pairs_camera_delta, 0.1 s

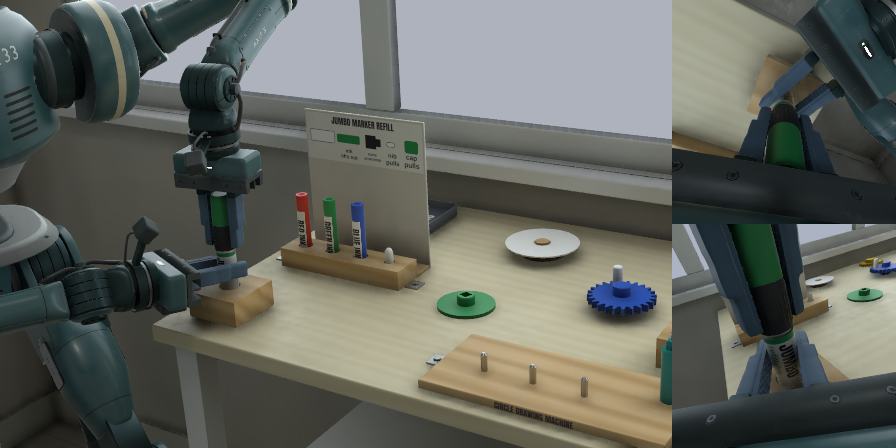R -143 58 1550, 85 -16 50, 52 27 -81, 26. L -153 17 1531, 6 93 36, -91 -10 41, 29. Base. Camera 1433, -7 -93 -36

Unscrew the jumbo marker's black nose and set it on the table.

R: position x=+0 y=+0 z=+0 rotation rx=-0.3 ry=+0.1 rz=-0.2 grip=-26 | L: position x=+0 y=+0 z=+0 rotation rx=-1.4 ry=-26.5 rz=-10.4 grip=-28
